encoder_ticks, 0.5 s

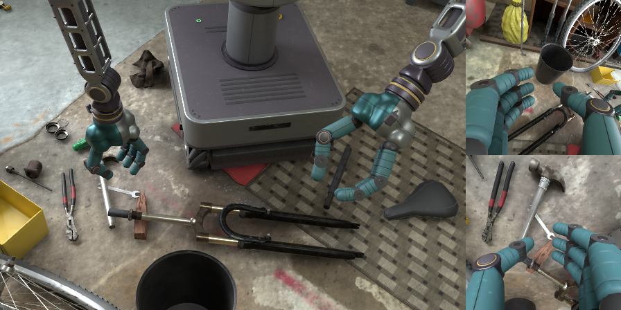R joints 58 98 -2 71 55 -10 126, 335 -490 136, 0 1 -100, -51 86 1, 40, tips 0 -36 232, 37 33 234, 0 33 234, -37 33 234. L joints 52 96 41 87 -51 6 44, 740 8 492, 42 -68 -60, -69 -67 28, 42, tips 0 37 232, 37 -34 234, 0 -33 234, -37 -34 234. Torso joints 23. Camera 1372 -420 1402, -62 18 -76, 20 98 7
2704,3167,2025,2854,2673,1930,3486,40,0,-36,232,37,33,234,0,33,234,-37,33,234,2638,3139,2516,3033,1467,2111,2552,42,0,37,232,37,-34,234,0,-33,234,-37,-34,234,23

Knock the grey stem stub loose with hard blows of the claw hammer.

2759,3185,2036,2816,2702,1936,3517,40,0,-36,232,37,33,234,0,33,235,-37,33,234,2792,3298,2723,3025,1467,2395,2208,41,0,37,232,37,-33,235,0,-33,235,-37,-34,234,22
